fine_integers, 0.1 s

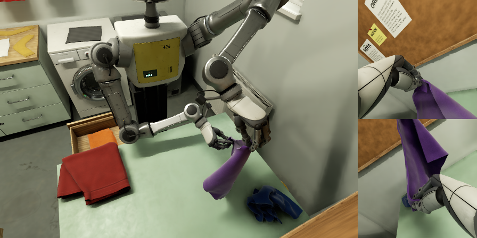R 528 212 986, 44 80 -41, 88 -48 0, 0, tips 17 43 135, 26 54 136, 8 54 136, -11 52 131. L 696 97 1273, 31 13 -94, -86 -37 -34, 0, tips 19 -52 133, 26 -66 137, 6 -65 133, -11 -61 131. Base. Camera 913 -241 1748, -60 28 -75, 38 92 5
52821,21249,98607,-19407,-11498,-12568,0,1728,4327,13476,2608,5366,13561,777,5354,13634,-1138,5154,13131,69631,9748,127265,-23732,15629,-2777,0,1890,-5229,13317,2575,-6572,13671,648,-6472,13253,-1114,-6061,13104,0,0,0

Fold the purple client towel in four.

52817,21259,98603,-19404,-11508,-12560,30,2377,8647,10989,1777,2887,12297,473,3821,12775,-1138,5148,13132,69639,9743,127282,-23739,15617,-2779,0,2375,-8952,10946,2075,-3545,12282,630,-5964,13033,-1111,-6118,13096,-11,-2,-1
